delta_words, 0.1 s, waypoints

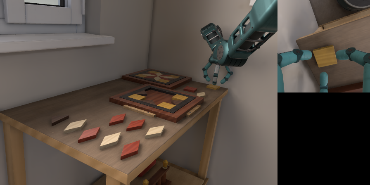R 391 280 1127, 0 100 0, -99 0 -16, 56, tips 0 -36 143, 32 18 142, -31 18 142. Base. Camera 308, 3 30 95, 100 -8 0

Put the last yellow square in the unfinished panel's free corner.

R down 19 tipaway 0 close 1t500500500i501501500m500500500 B500500500
